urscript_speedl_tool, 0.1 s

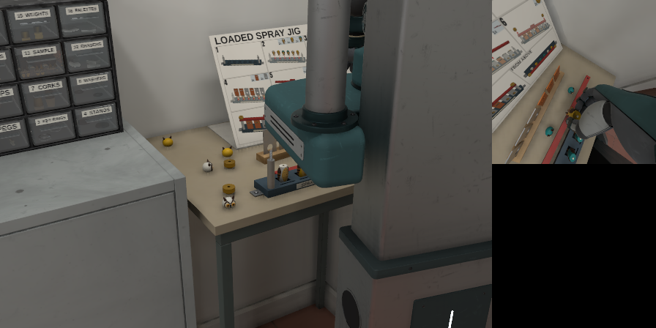R 197 398 1223, -58 81 -8, 76 57 31, 8, tips 17 48 120, 22 70 99, 5 73 105. Base. Camera 551, -1 42 91, 100 2 0

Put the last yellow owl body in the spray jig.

speedl(in_tool([-0.052, 0.091, -0.052, -0.05, 0.93, 1.20]), a=5)
rq_move(255)
set_thumb([0.000, 0.000, 0.000])
set_index([0.000, 0.000, 0.000])
set_middle([0.000, 0.000, 0.000])
set_base([0.000, 0.000, 0.00])
